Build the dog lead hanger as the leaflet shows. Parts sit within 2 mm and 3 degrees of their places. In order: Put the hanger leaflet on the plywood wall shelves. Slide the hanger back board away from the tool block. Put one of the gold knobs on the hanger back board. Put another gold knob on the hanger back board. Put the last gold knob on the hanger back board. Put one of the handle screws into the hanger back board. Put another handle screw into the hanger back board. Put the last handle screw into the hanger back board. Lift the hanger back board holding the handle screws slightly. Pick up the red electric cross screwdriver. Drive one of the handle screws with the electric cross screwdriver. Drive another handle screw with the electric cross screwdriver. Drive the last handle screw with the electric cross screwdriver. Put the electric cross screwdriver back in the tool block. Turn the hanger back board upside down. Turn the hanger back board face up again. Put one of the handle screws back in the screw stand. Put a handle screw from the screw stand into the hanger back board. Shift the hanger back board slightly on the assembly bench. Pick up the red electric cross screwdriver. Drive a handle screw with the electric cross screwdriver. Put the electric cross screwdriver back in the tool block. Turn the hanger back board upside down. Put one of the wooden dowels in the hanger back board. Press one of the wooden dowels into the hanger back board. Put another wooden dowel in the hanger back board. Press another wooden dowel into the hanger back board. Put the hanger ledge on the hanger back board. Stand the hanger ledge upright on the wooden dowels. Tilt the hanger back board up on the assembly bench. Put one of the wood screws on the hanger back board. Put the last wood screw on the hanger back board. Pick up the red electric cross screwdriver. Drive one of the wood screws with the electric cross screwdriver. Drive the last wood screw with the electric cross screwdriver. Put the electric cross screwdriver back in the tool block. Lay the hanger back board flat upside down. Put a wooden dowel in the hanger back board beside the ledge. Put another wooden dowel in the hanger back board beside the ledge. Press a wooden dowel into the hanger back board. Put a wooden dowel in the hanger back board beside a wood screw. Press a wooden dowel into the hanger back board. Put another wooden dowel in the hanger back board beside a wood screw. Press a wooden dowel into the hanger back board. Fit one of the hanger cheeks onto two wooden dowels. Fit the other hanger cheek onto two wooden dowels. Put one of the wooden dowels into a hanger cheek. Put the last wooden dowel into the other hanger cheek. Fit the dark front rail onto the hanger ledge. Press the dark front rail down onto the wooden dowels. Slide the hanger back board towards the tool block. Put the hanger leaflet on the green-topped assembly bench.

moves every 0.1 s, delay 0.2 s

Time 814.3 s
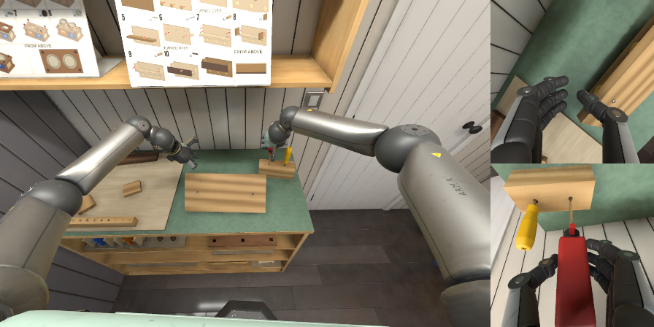C547 R533636409506577564401500510035t500473644i523529646m500526646r477524646e580560311 L437652392521591537553521418013t500516645i523485646m500485646r477485646e392586298 E502547

R500495498
hold
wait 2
R494492490501496499500 L501502494
R486486482502492498500 L501506490
R478480476503488498500 L500507489
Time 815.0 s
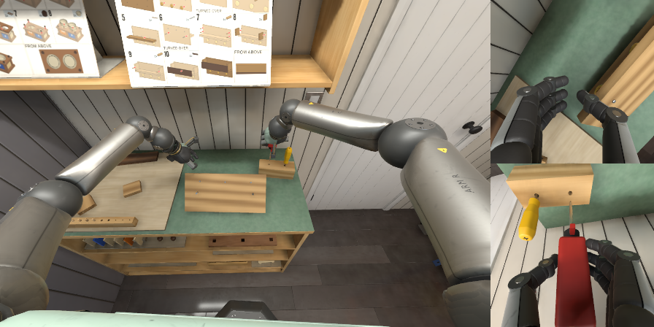C547 R533633409507577563401500510035t500473644i523529646m500526646r477524646e580556311 L437652392521591537553521418013t500516645i523485646m500485646r477485646e392586298 E502547

R472476470504485497500 L500506490
R468474468504484496500
R466475466504483495500
R466479466504483496500e501486500
R467485467505484496500e499489500
